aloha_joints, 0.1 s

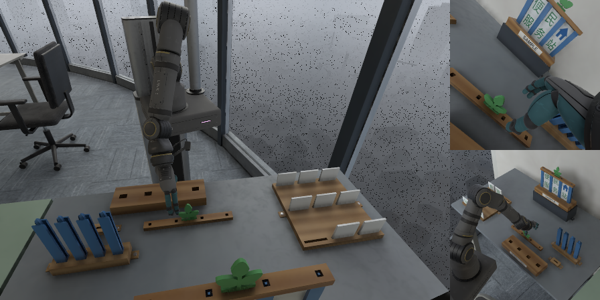R joints -2 39 -25 117 -54 -21 64, 502 -124 102, 3 8 -100, 96 -28 1, 63, tips 13 1 105, 18 77 106, 3 77 105. Torso joints 585. Base. Camera 999 -217 625, -73 38 -57, 45 90 2
[-0.041, 0.681, -0.428, 2.040, -0.937, -0.362, 1.114, 0.78, 0.013, 0.001, 0.105, 0.018, 0.077, 0.106, 0.003, 0.077, 0.105, 0.585, 0.000, 0.000, 0.000]

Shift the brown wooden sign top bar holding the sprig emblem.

[-0.022, 0.697, -0.419, 2.033, -0.946, -0.377, 1.120, 0.79, 0.013, 0.001, 0.105, 0.018, 0.077, 0.106, 0.003, 0.077, 0.105, 0.585, 0.000, 0.000, 0.000]
